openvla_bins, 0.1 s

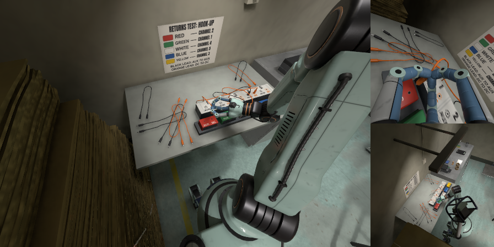R 136 -89 634, -87 -16 48, 38 -83 41, 0, tips 0 -10 133, 3 3 134, -7 3 133. Base. Camera 1503, 0 -53 -85

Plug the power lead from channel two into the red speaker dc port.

128 132 133 127 129 129 12 128 128 128 128 128 127 129 128 127 128 128 128
